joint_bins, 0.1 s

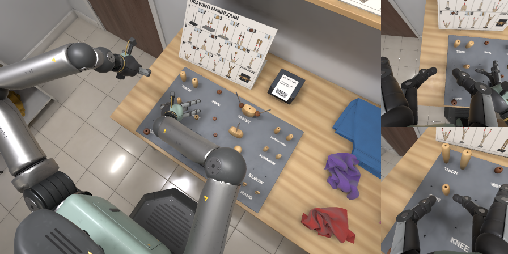R joints 109 -10 -121 92 -41 -25 -108, 586 201 98, 61 35 -71, 49 -87 -1, 33, tips 0 -26 145, 23 102 129, 0 25 146, -23 102 129. L joints 139 59 -125 112 -69 1 -129, 595 342 263, 50 0 -86, -1 -100 0, 30, tips 0 25 145, 23 -102 129, 0 -23 147, -23 -103 129. Torso joints 650. Base. Camera 304 -163 1049, 22 25 -94, 55 -83 -9

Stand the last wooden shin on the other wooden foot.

125 129 129 125 128 127 124 67 128 128 128 128 128 128 128 128 128 128 128 128 128 128 128 128 128 128 128 62 128 128 128 128 128 128 128 128 128 128 128 128 128 128 128 128
